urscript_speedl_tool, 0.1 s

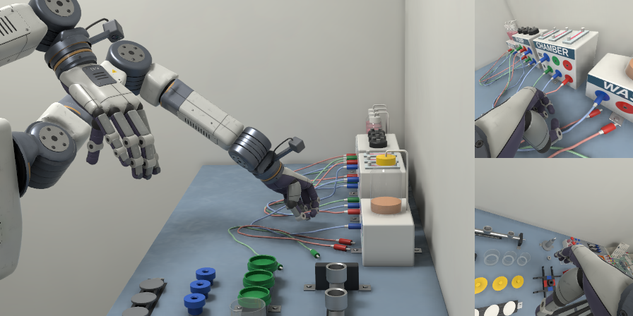R -174 269 1055, 0 100 0, 78 0 -62, 96, tips 15 -12 123, 21 106 124, 4 106 125, -13 107 122, -28 104 102. L 134 577 1655, 30 92 -24, -54 -4 -84, 2, tips 18 -34 106, 19 -60 107, 6 -43 74, -10 -40 66, -21 -39 60. Base. Camera 614, -1 25 97, 100 5 0

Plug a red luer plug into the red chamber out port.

speedl(in_tool([0.000, 0.000, 0.000, 0.00, 0.00, 0.00]), a=5) # right
rq_move(0) # right
set_thumb([0.000, 0.000, 0.000]) # right
set_index([0.000, 0.000, 0.000]) # right
set_middle([0.000, 0.000, 0.000]) # right
set_ring([0.000, 0.000, 0.000]) # right
set_little([0.000, 0.000, 0.000]) # right
speedl(in_tool([-0.011, -0.003, 0.092, 0.00, 0.00, 0.00]), a=5) # left
rq_move(244) # left
set_thumb([0.000, 0.000, 0.000]) # left
set_index([0.000, 0.000, 0.000]) # left
set_middle([0.000, 0.000, 0.000]) # left
set_ring([0.000, 0.000, 0.000]) # left
set_little([0.000, 0.000, 0.000]) # left
set_base([0.000, 0.000, 0.00])
